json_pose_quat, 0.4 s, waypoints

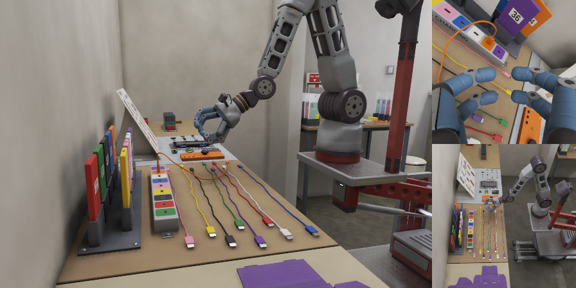R 835 24 135, 82 -5 -57, 34 -75 56, 18, tips 18 -17 131, 18 17 131, -18 17 131, -18 -17 131. Base. Camera 1008 977 310, -23 -95 -21, -97 23 0
{"arm": {"position": [0.835, 0.024, 0.135], "rotation": [0.184, 0.835, 0.299, 0.423], "gripper": 0.018, "thumb": [0.018, -0.017, 0.131], "index": [0.018, 0.017, 0.131], "middle": [-0.018, 0.017, 0.131], "ring": [-0.018, -0.017, 0.131]}, "base": [0.000, 0.000, 0.000]}

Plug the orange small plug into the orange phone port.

{"arm": {"position": [0.785, -0.010, 0.127], "rotation": [0.140, 0.834, 0.475, 0.243], "middle": [-0.018, 0.018, 0.131], "ring": [-0.018, -0.016, 0.131]}}
